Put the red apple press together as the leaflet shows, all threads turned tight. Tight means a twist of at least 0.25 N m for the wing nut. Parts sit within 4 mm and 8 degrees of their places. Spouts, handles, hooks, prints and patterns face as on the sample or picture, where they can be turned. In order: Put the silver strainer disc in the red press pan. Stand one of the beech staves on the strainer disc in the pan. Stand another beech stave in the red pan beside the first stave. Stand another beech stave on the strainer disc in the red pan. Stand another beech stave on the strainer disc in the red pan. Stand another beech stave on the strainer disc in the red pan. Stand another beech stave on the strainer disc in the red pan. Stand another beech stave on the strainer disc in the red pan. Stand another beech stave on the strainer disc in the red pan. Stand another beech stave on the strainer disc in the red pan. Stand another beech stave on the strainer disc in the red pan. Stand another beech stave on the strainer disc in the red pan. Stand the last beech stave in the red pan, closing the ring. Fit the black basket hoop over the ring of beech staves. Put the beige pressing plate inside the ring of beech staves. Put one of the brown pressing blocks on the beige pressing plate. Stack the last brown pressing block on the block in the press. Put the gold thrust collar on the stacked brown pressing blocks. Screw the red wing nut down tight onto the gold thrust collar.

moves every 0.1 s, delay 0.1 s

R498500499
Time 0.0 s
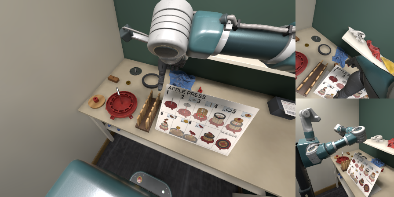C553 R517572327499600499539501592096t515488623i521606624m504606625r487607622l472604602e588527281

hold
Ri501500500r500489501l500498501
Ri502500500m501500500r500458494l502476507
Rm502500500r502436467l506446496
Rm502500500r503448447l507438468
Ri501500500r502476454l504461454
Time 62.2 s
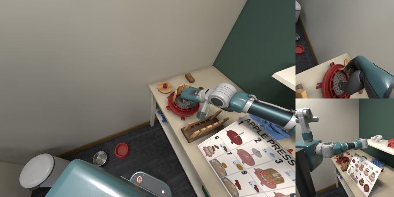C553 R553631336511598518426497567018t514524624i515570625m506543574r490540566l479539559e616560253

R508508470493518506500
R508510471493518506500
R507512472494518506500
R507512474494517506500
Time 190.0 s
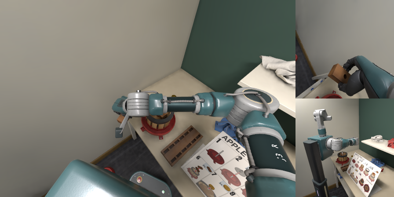C553 R476623317509598518413499550034t514521624i524570625m506570625r490543556l478542551e576570291

R537487514500510500500
R541486516500512499500
R542486516500512499500
R542486515499513499500
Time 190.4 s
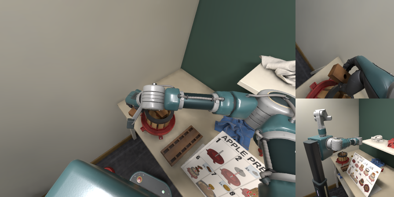C553 R492617324512598516422499563034t514521624i524570625m506570625r490543556l478542551e587566285

R543487514500513500500e526487482
R542491513500512500500
R541496512500511500500
R533501510500510500500
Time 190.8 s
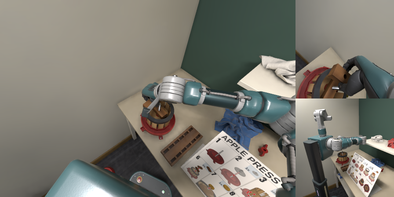C553 R510614329514598513434500575034t514521624i524570625m506570625r490543556l478542551e598563277

R523505507500508500500t504529492
R510505503
R502502501500501499500
hold
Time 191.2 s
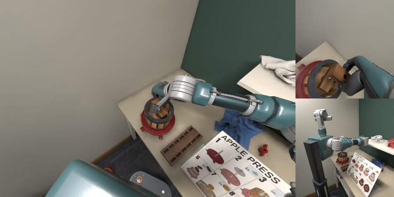C553 R517615331515598512440499580034t515521624i524570625m506570625r490543556l478542551e601564274

hold
R499500499
hold
hold
R498500500
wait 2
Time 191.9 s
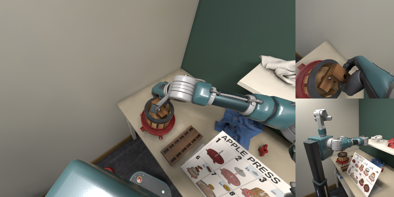C553 R517615332515598512440500580034t515521624i524570625m506570625r490543556l478542551e600564274

hold
R498502500499500500500
R498505500498500501500
R498507500
R498507500
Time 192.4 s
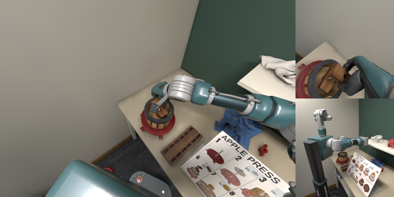C553 R516617332515598510440501580034t515521624i524570625m506570625r490543556l478542551e600565274

R498507500
R498508499
R499514499
R499519499
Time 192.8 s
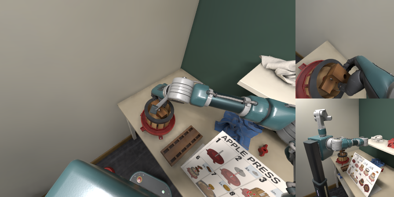C553 R516620332514598510440501580034t515521624i524570625m506570625r490543556l478542551e600567274

R499523500
R499524500t503529491m500487496e498513498
R499520499e498508499
R498513499
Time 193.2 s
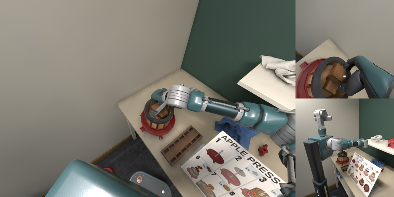C553 R516629332514598510440501580034t515521624i524570625m506570625r490543556l478542551e599572274

R498506499
hold
hold
Rt502522495i499488497m499490497
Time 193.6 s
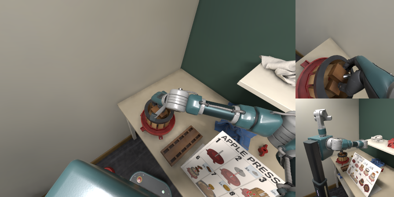C553 R516632332514598510440501580034t515521624i524570625m507570625r490543556l478542551e599573274

R499499500t501508499i499496499m500496499
R499498500t500499500i500501500m500501500
R499497500t500499500i500502500
R499494499t500499500i500502500m500502500
R499490499t500499500i500502500m500502500
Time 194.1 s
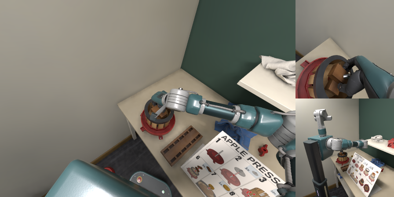C553 R516632332514598510440501580038t515518625i524572626m507572626r490543556l478542551e599572273

R499484499t500496500i500505500m500506500r500499501l500499501
R499479500t500491500i500510500m500510500r500499502
R502480505t500492500i500510500m500510500r500498506l500499504
R506485511499500500500t500495500m499506500r500499504l501499504
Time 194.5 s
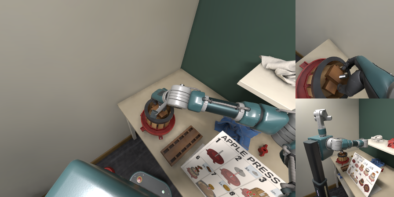C553 R516626332514598510440500580047t515515625i524577626m507577626r490542557l478541551e600570274

R514492521498501501500r500497505l501499506
R520497531497502501500r500498504
R526500539497502501500l500499504e499491503
R528500543496502501500t500501500r500500502l500500502
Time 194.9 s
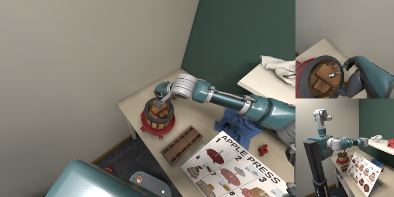C553 R523622342514599507441502581059t515510625i524583626m506583626r490539563l479540558e600565275

R529501543496503501500
R527504542496503501500r500501501
R525515539497502502500r500501501
R523526535496502502500r500501501
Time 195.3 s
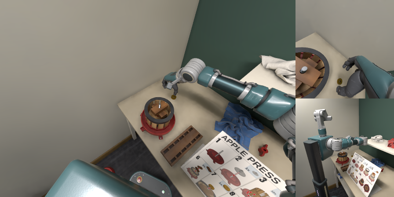C553 R535623360512599500444506583058t515510625i524583626m506583626r490540565l478539559e596565278

R520537530496503501500
R517543525496503501500
R514548521497502501500e474524512
R512549518497502501500
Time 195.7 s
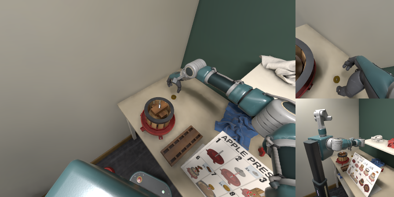C553 R544639372509599494447510584058t515510625i524583626m506583626r490540566l478540559e587574283

R511548517497502501500
R510545516497502501500
R508535512498502501500
R505525507
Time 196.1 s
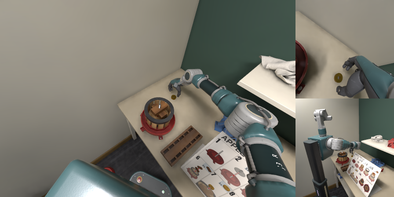C553 R548658379507599489449513585058t515510625i524583626m506583626r490540566l478540559e571584288

R502512503500501500500
R500504500
hold
hold
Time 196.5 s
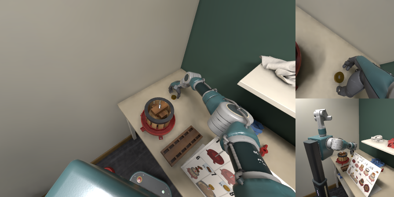C553 R550663381506599488449513585058t515510625i524583626m506583626r490540566l478540559e567586290

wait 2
R499498498
R499497498
hold
R498498498
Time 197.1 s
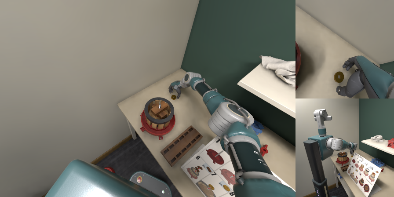C553 R550663381506599488450513585058t515510625i524583626m506583626r490540566l478540559e567585289

R498499498
hold
R499502498t500504500i500495500m500495500
R498507498
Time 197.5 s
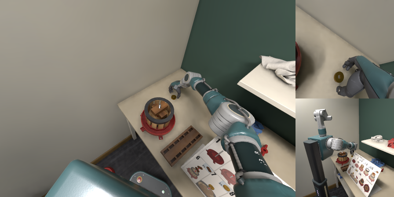C553 R550663381506599488450513585058t515510625i524583626m506583626r490540566l478540559e567586289

R497511498t500504500m500495500
R498512498t500504500i500495500m500494500
R498511498t500504500i500495500m500494500
R499508497t500504500i500494500m500494500
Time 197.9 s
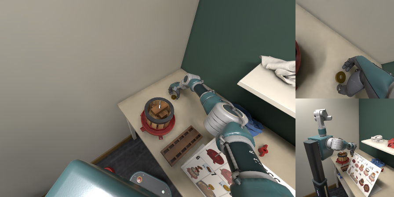C553 R550668381506599488450513585046t515515625i524577626m506576626r490540566l478540559e561588290

R498504497t500504500i500494500m500494500
Rt500504500i500494500m500494500
Rt500505500i500494500m500494500
Rt500505500i500494500m500494500
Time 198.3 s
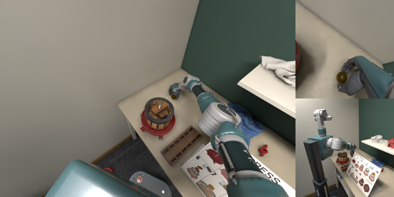C553 R549669381506599489450513585036t515519625i524572626m506569626r490540566l478540559e560588291

Rt500500499i500494500m500499500
Ri500494499
Rt500505499i500498499m500497499
Rt501513498i499496499m500494498r500500499l501500499
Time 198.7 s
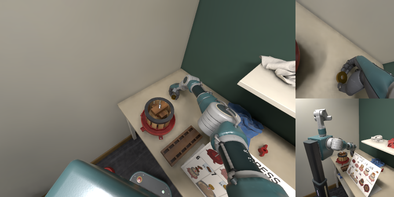C553 R549669381506599488450513585032t515519624i524566626m506567626r490540566l478540559e559588291

R499495496t502520496i499494498m500491497r500500497l501500497
R498485495500502499500t502521496i499492498m500491497
R496473493500505499500t501517497i499492498r500500497
R494462490500508500500t501514497i499493498m500492497r500500497l500500498e544479491
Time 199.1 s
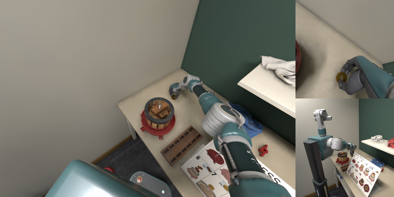C553 R549667380506599488450514586022t516527623i524564625m506564625r490540563l479540557e565588289

R491455487500510500500l500500498
R490451485500512500500r500500497l500500498
R488449484500514501500r500500497l500501498
R489448485499514501500
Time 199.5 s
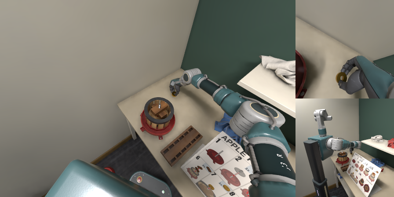C553 R546650376505599487462514592022t516526624i524563625m506563625r490540560l479540555e582577285

R488448485499514500500r500501498l500501498e516469496
R487449483499514500500e513468497
R485452480500514500500e510470498
R482456475499515500500r499501499l500501499
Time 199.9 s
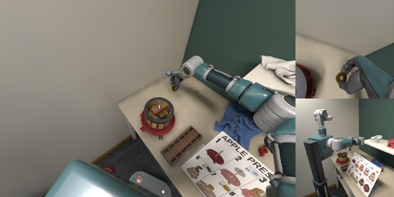C553 R541627368502599486483514598022t516526624i524563625m506563625r490541558l478541552e592561282

R478464470499515500500
R475477465499515500500
R472490461500514500500r500501499l500500499
R470499458500513500500e499495501
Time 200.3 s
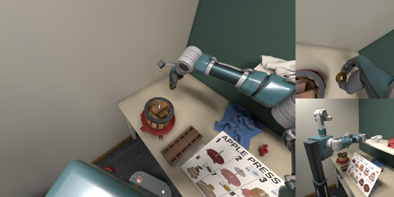C553 R533614356499599486504514599022t516526624i524563625m506563625r490541557l478542552e594555281

R470502457499513500500
R470504458499513501500
R472505462499511500500
R479504470499509500500
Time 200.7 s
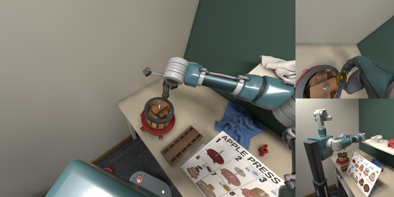C553 R521616338496599486522515596022t516526624i524563625m506563625r490542556l478542551e591555283

R486503480500506500500
hold
R497500497
R499499500499500500500
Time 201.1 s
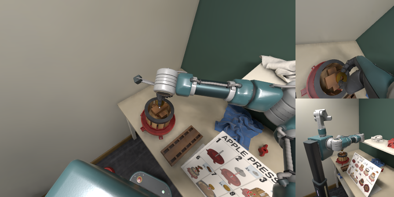C553 R517617332495599487529514595022t516526624i524563625m506563625r490542556l478542551e590556284

hold
hold
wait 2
R498501500
hold
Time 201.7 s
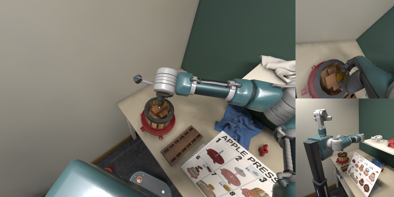C553 R517616332495599486529515595022t516526624i524563625m506563625r490542556l478542551e590556285

hold
hold
R499500502497500501500
R500500504494500502500e498499501
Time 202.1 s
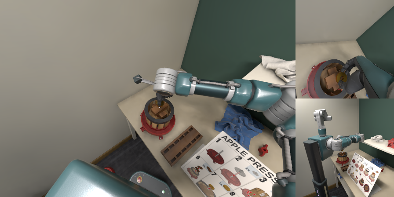C553 R517617332495599485529515595022t516526624i524563625m506563625r490542556l478542551e590557285

R501501505492500502500e499497501
R500500504493500502500
R499500501496500502500
R499498500
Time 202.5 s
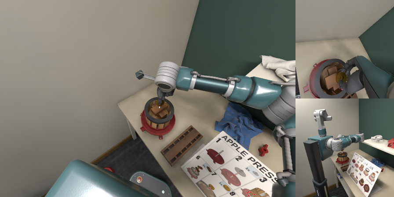C553 R517617333492597476528525593022t516526624i524563625m506563625r490542556l478542551e589556285

hold
hold
R498503500500500499500
R498507499
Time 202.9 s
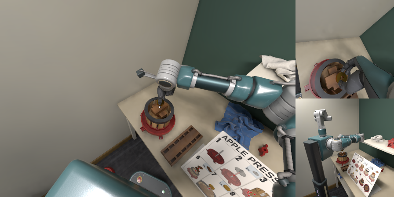C553 R517617333491597476528526592022t516526624i524563625m506563625r490542556l478542551e589556285

R499508499
R499508499
R499511500
R499514499
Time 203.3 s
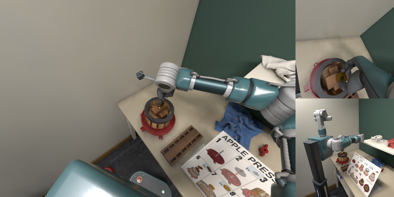C553 R517620333492597475528526592022t516526624i524563625m506563625r490542556l478542551e589558285

R499514499
R499512500
R498507500
hold
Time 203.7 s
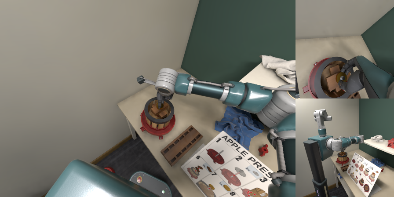C553 R517626333492597475528526592022t516526624i524563625m506563625r490542556l478542551e589561285

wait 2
R499500499t501512497i499497499m500495498r500501500l500500501
Rt500502499i500505501m500504500r500499502l500500503
R499499499t500491500i500514501m500514500r500499505l501498506
R499498499t499487500i501516500m500517500r500498509l501498507
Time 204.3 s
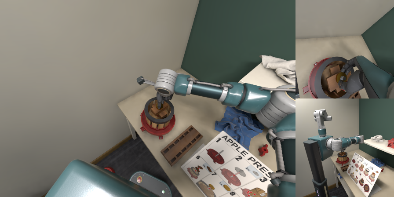C553 R517626333492597475528526592023t516527624i524565625m506565625r490542557l478542553e589561285

R499495500t499485500i500516500
R500492500t500492500i500511500l501499503
R503488499500501500500t500498500i499503500r500500502l500500501
R509488496500503500500i500499500l500500501
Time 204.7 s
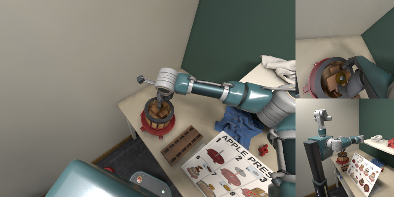C553 R518624333492597475528526592054t515513624i524582625m506580625r490540565l479539559e589560284

R521493492501508500500e516494488
R533501488502511500500e526499479
R543506486503514500500e530502473
R547510484503516501500e532505468
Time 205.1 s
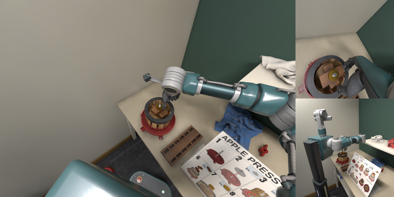C553 R528622330489597478539524589052t515513624i524581625m506581625r490540566l478539560e599559277

R548510484503516501500e530505466
R547512484502516500500e528507465
R547512484502516500500e524506465
R547512484502516500500e523503464
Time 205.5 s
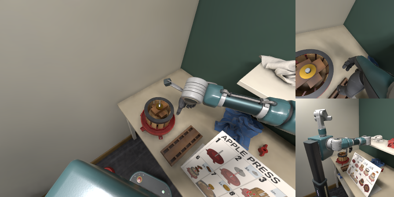C553 R547627324483598485558522579052t515513624i524581625m506581625r490540566l478539560e610562263

R547512484503516499500
R547512484503516499500
R547512484502516499500
R547512484502516499500
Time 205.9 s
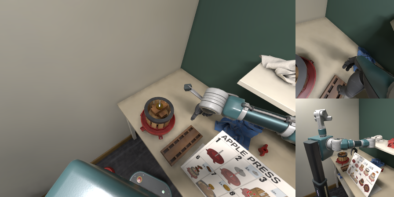C553 R567632318481598493575519564052t515513624i524581625m506581625r490540566l478539560e618563247

R547512484502516499500e512500465
R546512483502516499500e509499468
R546512484502517499500e508499469
R546513483502517499500e506501471
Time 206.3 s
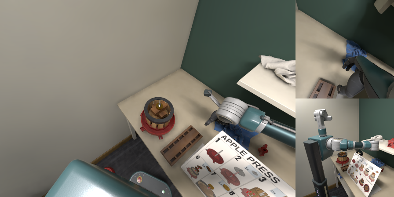C553 R587637312481598500587517546052t515513624i524581625m506581625r490540566l478539560e622564234

R546514483503516498500e505501472
R546513482503516498500
R545514481503517497500
R544515481503517497500
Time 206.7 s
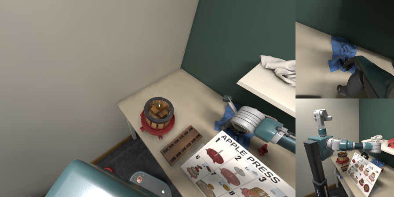C553 R606643306484598508596514524052t515513624i524581625m506581625r490540566l478539560e623564223

R542516481503517496500
R543516480503517496500
R543517480503517495500e500501489
R544516480503517495500e500500492
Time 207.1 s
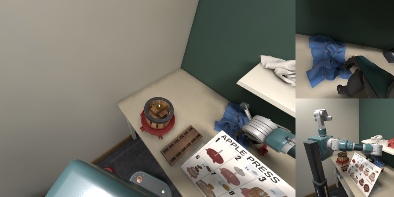C553 R625650298492598515600508501052t515513624i524581625m506581625r490540566l478539560e623565217

R543515481503517495500
R544514482502517496500
R545513483501517497500
R544512484501517497500
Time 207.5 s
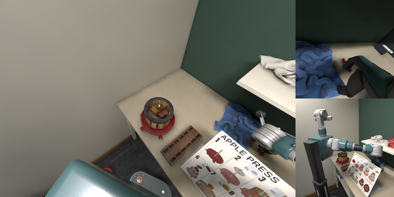C553 R644657291501598519597503477052t515513624i524581625m506581625r490540566l478539560e623567216

R536509488501514498500
R526506492500510498500
R513502495500505499500
R504500498500502499500
